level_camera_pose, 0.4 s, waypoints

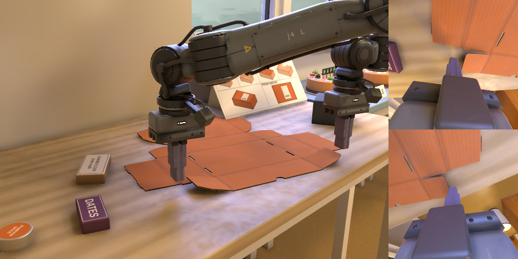R 345 310 872, 0 100 0, 91 0 41, 0. L -34 310 701, 0 100 0, 91 0 41, 0. Base. Camera 1133, 0 30 95, 100 0 0
R586578468500600500591500541000 L492578425500600500591500541000 B500500500

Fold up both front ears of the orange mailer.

R586580469500600500591500541000 L492579425500600500591500542000
